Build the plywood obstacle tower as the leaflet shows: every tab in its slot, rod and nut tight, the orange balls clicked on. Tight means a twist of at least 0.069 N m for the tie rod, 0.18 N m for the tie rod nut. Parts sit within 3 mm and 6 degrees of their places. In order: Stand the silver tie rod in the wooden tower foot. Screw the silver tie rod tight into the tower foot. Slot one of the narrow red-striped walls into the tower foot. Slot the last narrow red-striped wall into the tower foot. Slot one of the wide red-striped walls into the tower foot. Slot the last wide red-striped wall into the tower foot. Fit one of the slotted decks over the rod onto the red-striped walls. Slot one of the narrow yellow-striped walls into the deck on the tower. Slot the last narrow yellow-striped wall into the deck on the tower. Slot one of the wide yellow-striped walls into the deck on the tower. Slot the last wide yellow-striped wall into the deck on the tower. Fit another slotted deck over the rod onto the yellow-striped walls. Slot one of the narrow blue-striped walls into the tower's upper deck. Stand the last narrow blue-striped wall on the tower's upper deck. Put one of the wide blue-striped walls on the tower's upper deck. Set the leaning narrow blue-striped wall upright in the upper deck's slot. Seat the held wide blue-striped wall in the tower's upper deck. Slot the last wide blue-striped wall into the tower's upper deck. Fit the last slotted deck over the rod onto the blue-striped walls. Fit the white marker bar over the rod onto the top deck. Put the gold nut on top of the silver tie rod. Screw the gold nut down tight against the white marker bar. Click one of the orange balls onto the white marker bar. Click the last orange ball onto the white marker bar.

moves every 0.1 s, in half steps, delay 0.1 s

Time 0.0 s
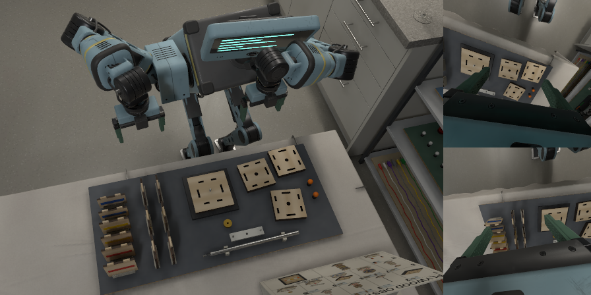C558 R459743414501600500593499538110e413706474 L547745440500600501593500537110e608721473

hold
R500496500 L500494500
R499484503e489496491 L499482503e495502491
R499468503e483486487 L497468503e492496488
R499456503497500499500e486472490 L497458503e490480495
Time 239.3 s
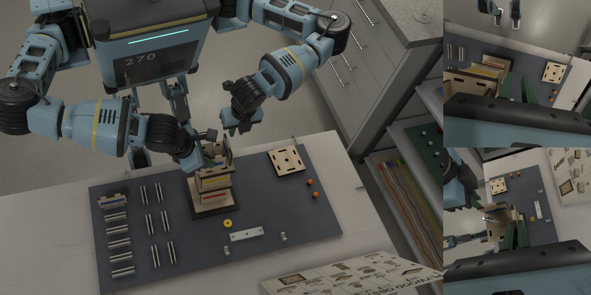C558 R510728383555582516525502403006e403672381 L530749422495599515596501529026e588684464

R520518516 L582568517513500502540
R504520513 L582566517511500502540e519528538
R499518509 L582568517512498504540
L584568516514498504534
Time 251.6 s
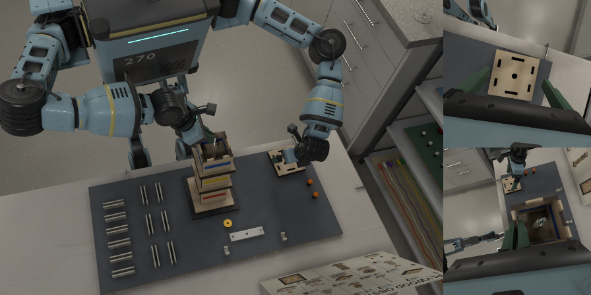C558 R509737406555582515525501403006e406673381 L579796432487590541595500532110e593708476

hold
hold
R500504500500500500511 L497510497
R500500500 L494522496498498501500
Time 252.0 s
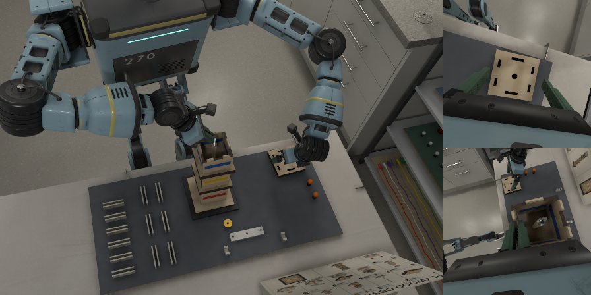C558 R509737406555582515525501403008e406673381 L579796432487590541595500532110e593708475

L495528497
L498528501
L500526500
R500496500 L500522500500500500460
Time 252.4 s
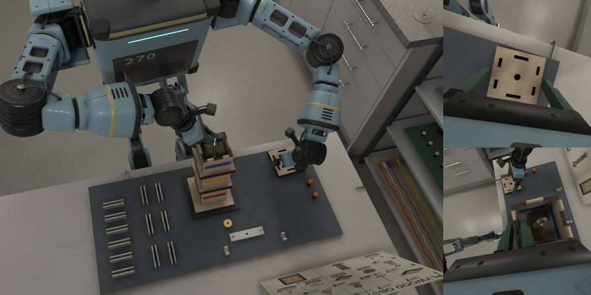C558 R509737406555582515525501403017e407673381 L578802432486590540595500533110e592711474

R500484500e497486503 L500514500501500502460
R500468500e496478506 L500504500500500500460
R497456499 L500504500498502501490
R495450497 L500504500498502501490
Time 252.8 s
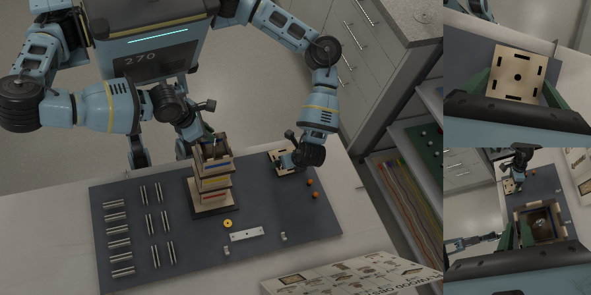C558 R508732406555582515525501403017e406670382 L578804432486590540595500533104e591712473

R484454495 L500504500500500500490
R467460490 L500502500
R443468481 L500488500
R420476474 L497466499
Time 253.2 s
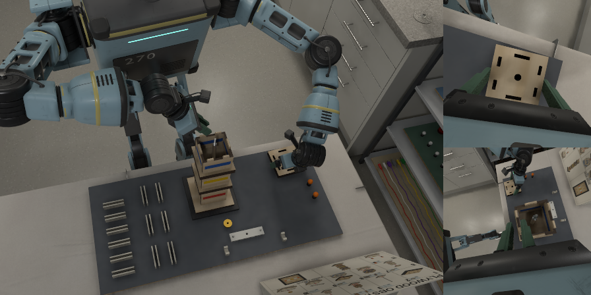C558 R503722405555582515525501403017e400667383 L578804432486590540595500533103e591712473

R406494471e402512510 L490436495500492500500
R399510469501500502540 L480416492500484500500
R399518469501500502540 L470412487500474500500
R401522468501500502540 L461418484500468500500
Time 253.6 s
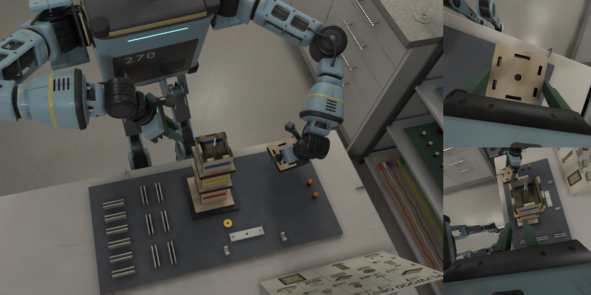C558 R482722399555582515525501403030e379670385 L575789430483591539592500540103e594706476

R405518469500500500540 L457416479500464500500
R413516472500500500540 L456416481501462502500
R434512480499500503540 L455416479501462502500e507464508
R458508487499500503529e465506522 L455416479501462502500e506462504
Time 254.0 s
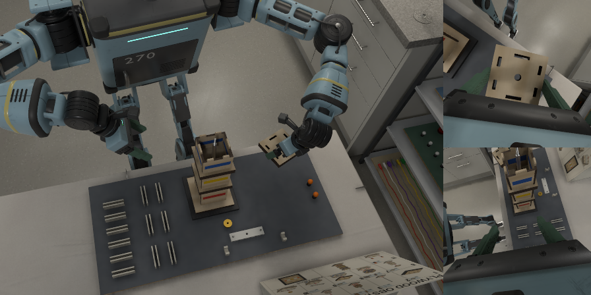C558 R462726393556582515525501403088e358678392 L566771426473591532577500564103e596699479

R483504493 L457418479500464500500
R497500497 L459416478500464500500
L457416479501462502500
L455416479501462502500
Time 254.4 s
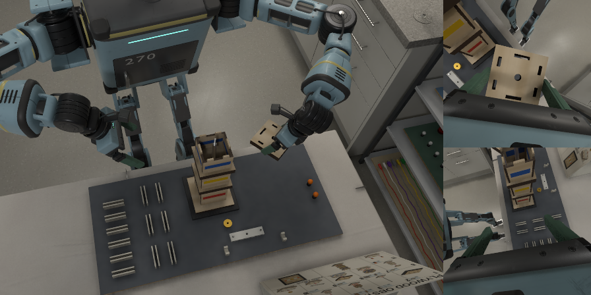C558 R459726392555582515525501403110e353679395 L556753422465591524557500582103e597692481

R500500500 L457416479500464500500e498464501
L456416477500464500500e495460497
L456416477500462500500e495464497
L456416477500462500500e492460496
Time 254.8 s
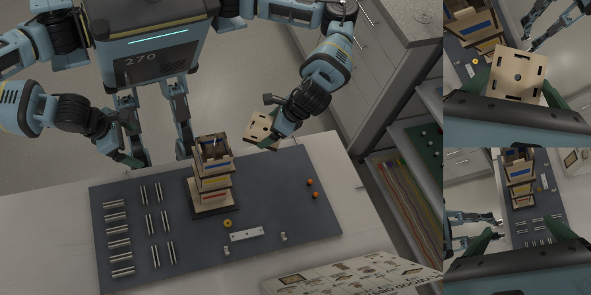C558 R459726392555582515525501403110e353680395 L547734417460591514531500595103e596684481

L454426475501464502500e491466492
L446426470498464501500e486462484
L429450465500464500500e480464471
L416460457500464500500e471464457
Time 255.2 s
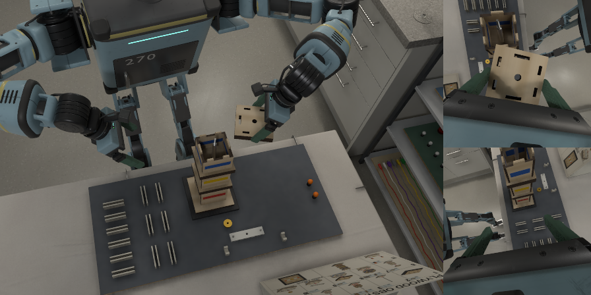C558 R459727392555582515525501403110e353680395 L535719411458591502504499600103e594676479

L410474452500466500500e464464451
L413490453501468502500e461472446
L428496461499476503500
L448502471498482501500
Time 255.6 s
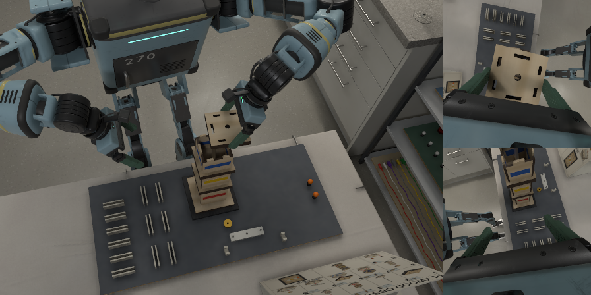C558 R458726392555582515525501403110e353679395 L516714402459591493480498598103e586668468

L471516484
L490524495498496501500
L500518500
hold
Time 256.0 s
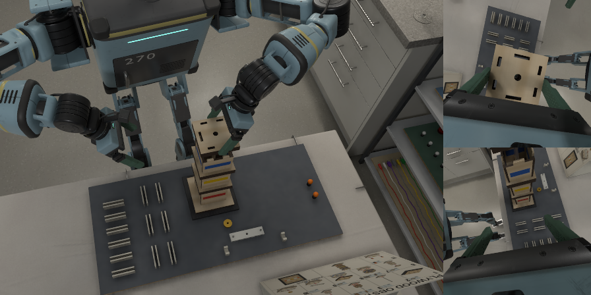C558 R458726392555582515525501403110e353679395 L511718399459591489473499596103e583668463

hold
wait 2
L500500500503500501500
L498502501
L498506501
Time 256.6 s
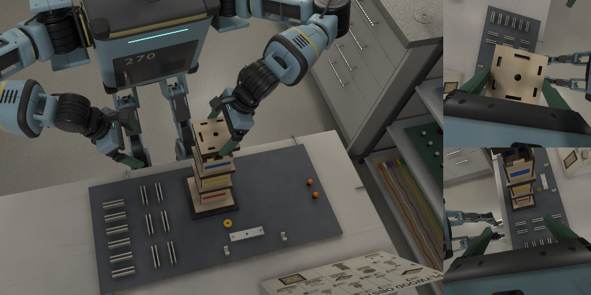C558 R459726392555582515525501403110e353679395 L511718399459591490473499596103e583668463

L500510500
L500510500
L500510500
L500510500
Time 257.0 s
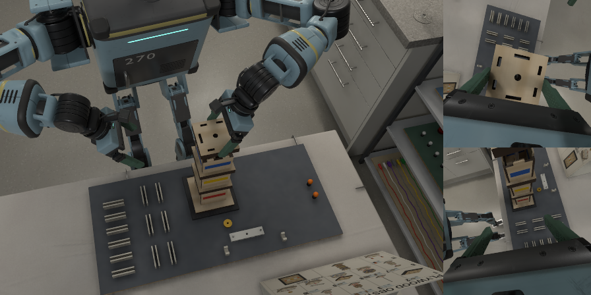C558 R459726392555582515525501403110e353679395 L511720399459591490473498596103e583669462

L500512500
L500510500
L500510500
L500510500
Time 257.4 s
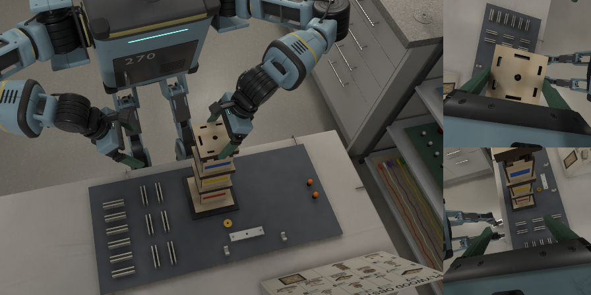C558 R459726392555582515525501403110e353679395 L511722399459591490473498596103e583671462

L500510500
L500510500
L501512502
L501512502
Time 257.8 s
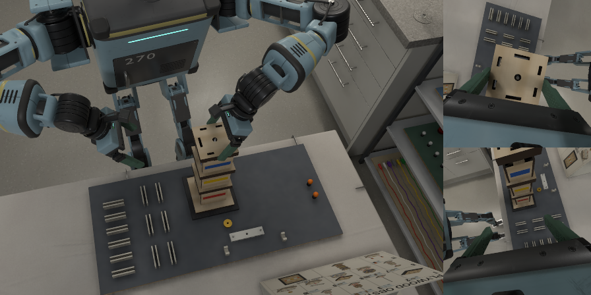C558 R459726392555582515525501403110e353679395 L511725399459591490473498596103e583672462

L500510500
L500510500e497498497
L500510500
L500510500
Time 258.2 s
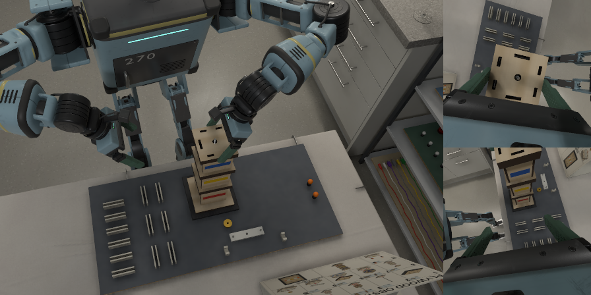C558 R459726392555582515525501403110e353679395 L511727399459591490473498596103e583672462

L500510500
L500510500
L500508500
hold
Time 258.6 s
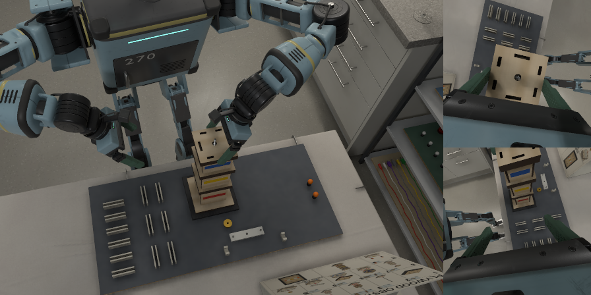C558 R459726392555582515525501403110e353679395 L511729399459591490473498596103e584673462

hold
L500504500502500499510
L501498502
L508484504
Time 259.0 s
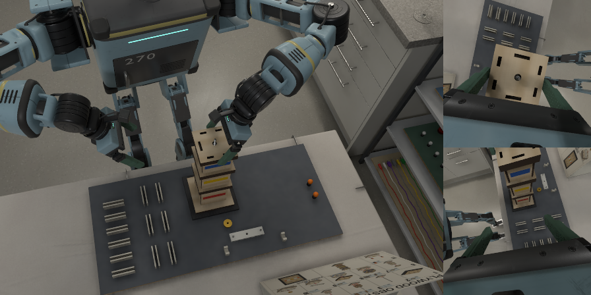C558 R459726392555582515525501403110e353679395 L511729399459591491473498596110e584673462

L519470506
L535466509
L550468511
L567484511499500498500
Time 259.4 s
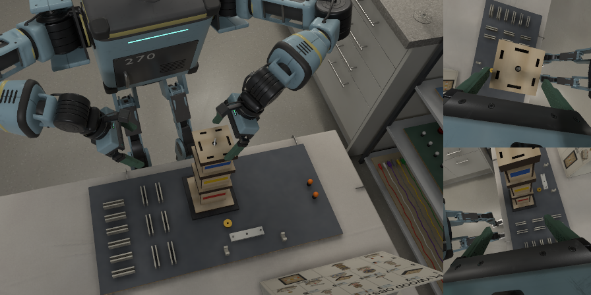C558 R458726392555582515525501403110e353679395 L516723400459591490473498596110e585672465

L578508507502500493500e523506537
L567544486505500484500e503506501
L546572461507502477500e482508464
L529590448506502475500e467514439
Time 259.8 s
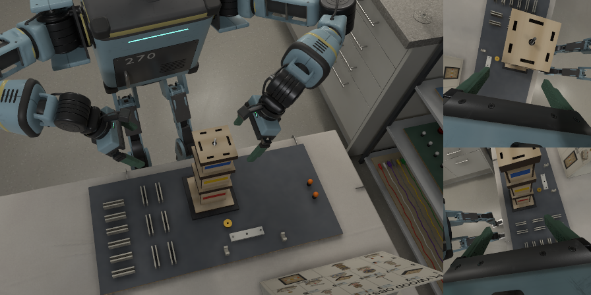C558 R459726392555582515525501403110e353679395 L531728399466594492473498596110e589673470

L519590443504500475500
L516592442504500480500
L514588442501500485460
L512590443501500491460
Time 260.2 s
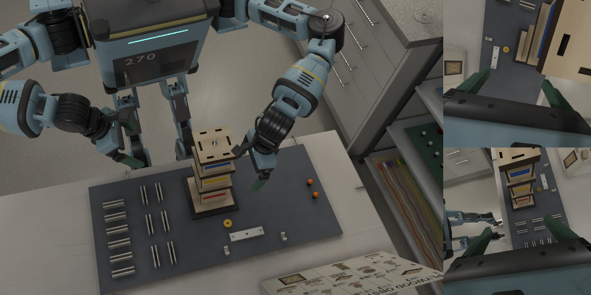C558 R458726392555582515525501403110e353679395 L536748387481598496474498596110e581678457

L512590441501502496460
L511592444500502500460
L507592447497500503462
L505594452496500506500
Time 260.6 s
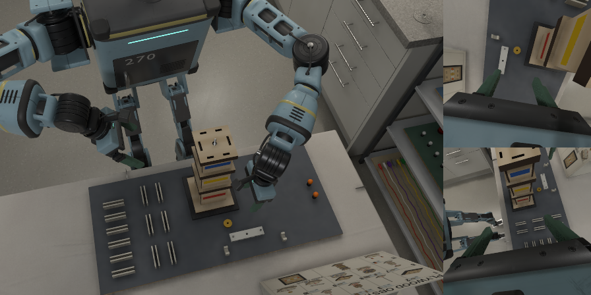C558 R458726392555582515525501403110e353679395 L538767375483599498474498597060e573690446

L504596454497500509500
L504596461497500509500
L501586470497500509500
L499564484
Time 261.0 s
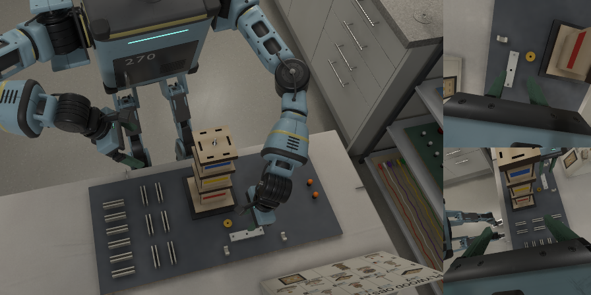C558 R459726392555582515525501403110e353679395 L540788366477597496475498597044e563707440

L498544494
L499520498
L500508500
hold
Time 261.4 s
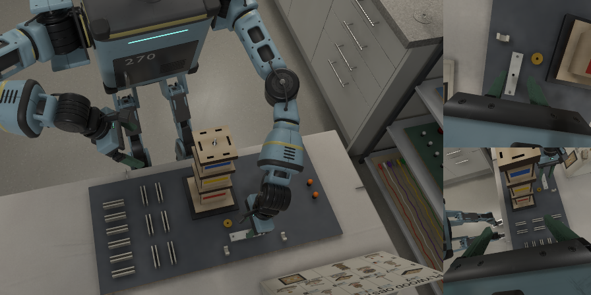C558 R459726392555582515525501403110e353679395 L540795365475597496474498597044e557714438

hold
L501512496498500501500
L502524493496500501500
L500530494
L501530496
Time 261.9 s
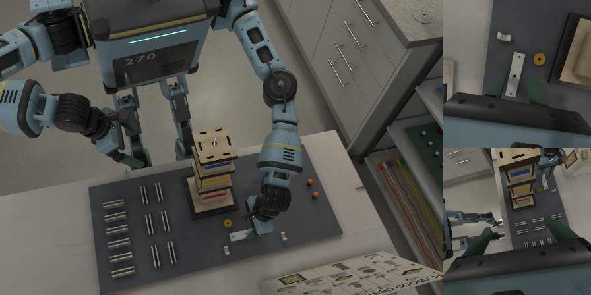C558 R459726392555582515525501403110e353679395 L540798364475597494474499597044e556716438

L499530498
L500526500
L500514500498500501500
hold
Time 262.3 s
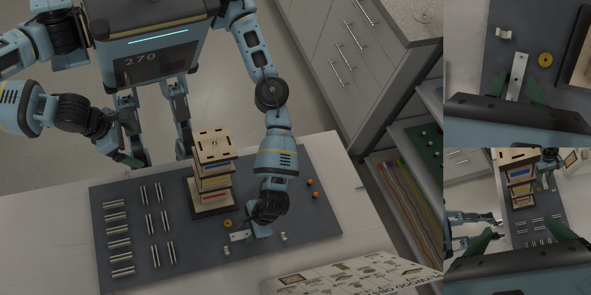C558 R458726392555582515525501403110e353679395 L540804363474596494474499597044e550721437

hold
L502500499500500500460
L502502499500500500460
L500502500500500500460
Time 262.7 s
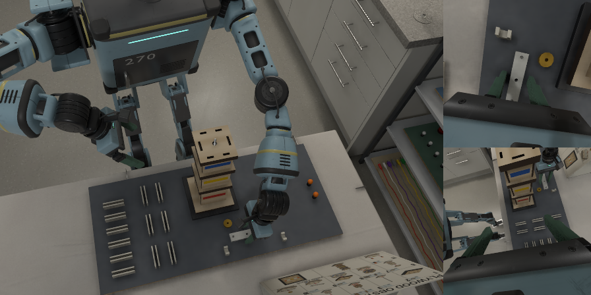C558 R459726392555582515525501403110e353679395 L540805363474596493474500597042e551721437

L498500501500500500473
L498498501
L500484500
L502466499
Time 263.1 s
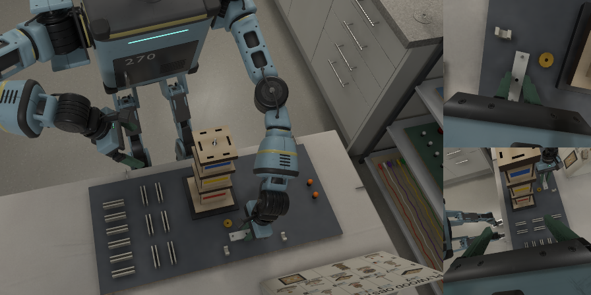C558 R459726392555582515525501403110e353679395 L540805363474596493474500597025e551721437

L502444499
L500426500e539444504
L497412503
L492408507
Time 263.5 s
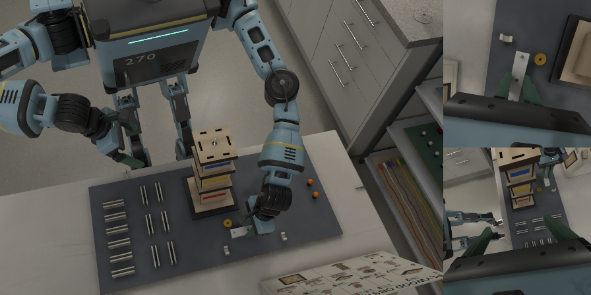C558 R459726392555582515525501403110e353679395 L540794363474596493474500597025e558713439

L487406513
L486402515
L487398517501498502500
L485400518
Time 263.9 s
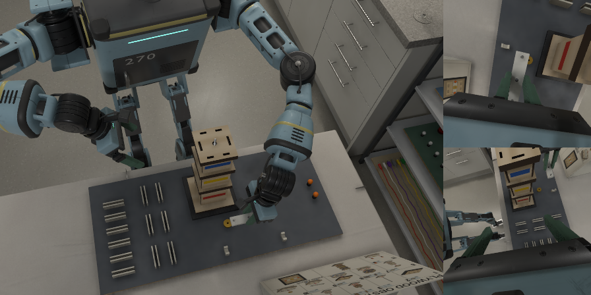C558 R459726392555582515525501403110e353679395 L538773366474596493474500597025e567699442

L485400518
L484402516
L484402516e506440513
L482400516
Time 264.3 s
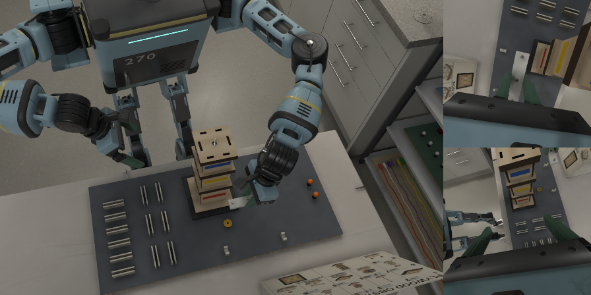C558 R459726392555582515525501403110e353679395 L534751370474596493474500596025e572687446

L483400518
L484404520
L475406527500498500500
L465416539
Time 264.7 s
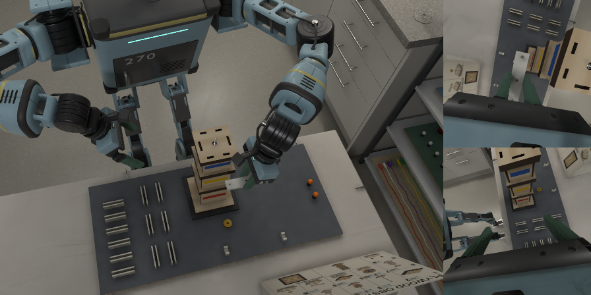C558 R458726392555582515525501403110e353679395 L531730374474596493474500597025e573675449

L451440556
Re500498500 L443464568e511464528
L439482571e508468525
L441490568e507476521
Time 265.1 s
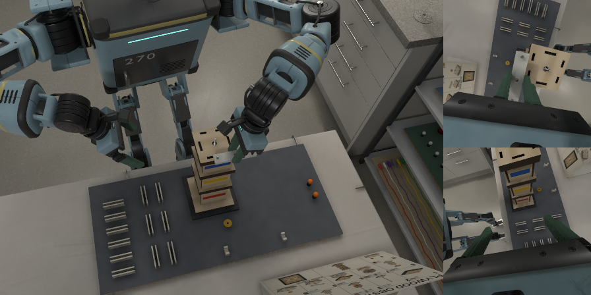C558 R458726392555582515525501403110e353679395 L521716385475596493473500596025e575666455

L451498556e505484515
L467502539
L483516518
L494524506
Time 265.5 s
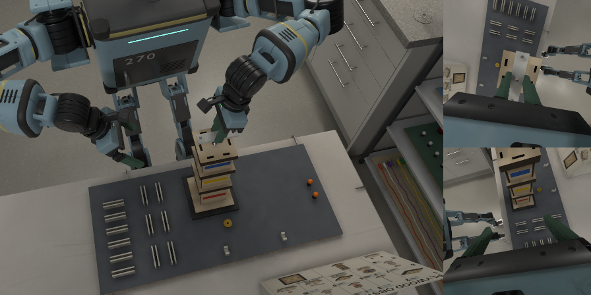C558 R458726392555582515525501403110e353679395 L510715398475596493473500596025e576662458

L500518500501500502500
hold
hold
hold
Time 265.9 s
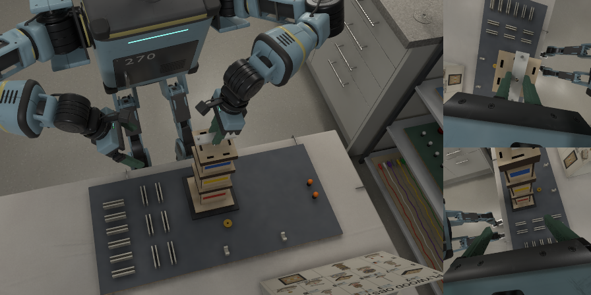C558 R459726392555582515525501403110e353679395 L510719398474596493473499596025e576663458

hold
L500500500501500497500
L498502501
L498506501
L500510500
